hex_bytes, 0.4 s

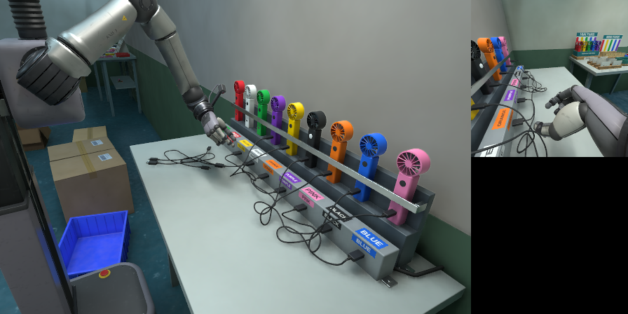R -6 330 802, 74 67 -8, -12 1 -99, 18, tips 12 18 104, 13 61 106, 5 37 62, -8 34 55. Base. Camera 1269, 0 43 90, 100 -1 0

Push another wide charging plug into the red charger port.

4CC5117727027E18D9C4C800800800800800800800800800800800800800800800
